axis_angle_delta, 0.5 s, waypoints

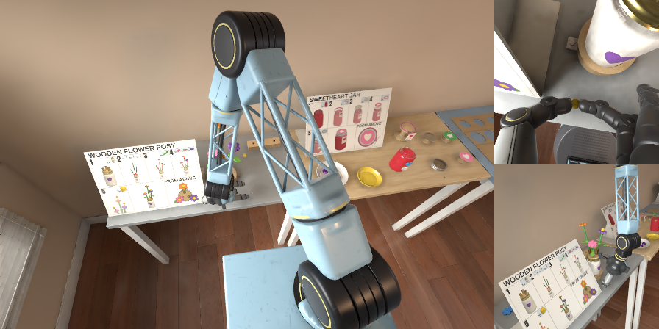R 520 244 20, 34 3 -94, 17 -99 3, 9, tips 0 -19 158, 30 110 168, 0 13 160, -30 112 167. Base. Camera 12 194 981, 57 -8 -82, -13 -99 0

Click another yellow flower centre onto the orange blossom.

position: -0.6 -1.0 8.6; rotation: 0.00 -0.75 -0.67 5.6; gripper: 0.0; thumb: 0.0 0.5 -0.3; index: 0.0 -1.3 0.8; middle: 0.0 -0.8 -0.4; ring: 0.0 -1.2 0.7
base: 0.0 0.0 0.0
